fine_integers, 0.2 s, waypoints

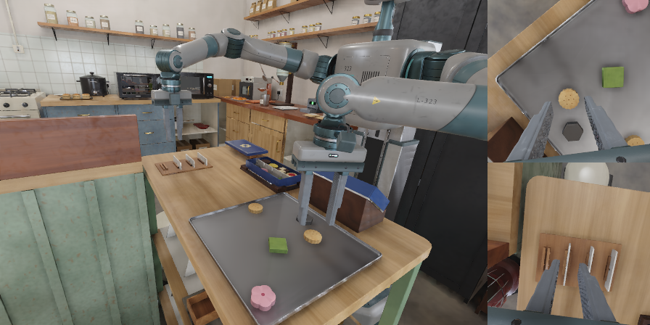R 755 -266 112, 0 0 -100, -100 -4 0, 30. L 590 301 59, 0 0 -100, 90 -43 0, 51. Base. Camera 950 603 345, -47 -81 -35, -87 48 5
75466,-26609,11243,22640,-21743,32,2987,58987,30061,5903,26555,16736,-29,5122,0,0,0

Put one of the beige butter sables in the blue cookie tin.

75461,-26611,11248,22638,-21741,41,2987,58994,29989,3898,26554,16731,-33,5122,1,7,3
